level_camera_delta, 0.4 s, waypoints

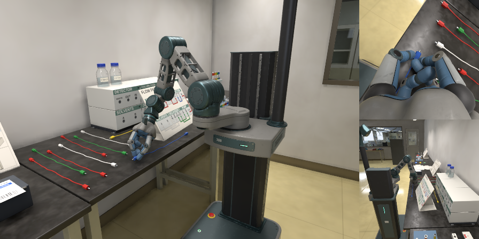R -198 426 894, -29 73 -62, -73 24 64, 0, tips 0 -26 161, 5 0 150, 0 -13 138, 23 0 99. Base. Camera 1250, -1 29 96, 100 2 0

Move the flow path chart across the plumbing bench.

R497517497500502500500t500520490i485500489m500508508r500500500 B500500500
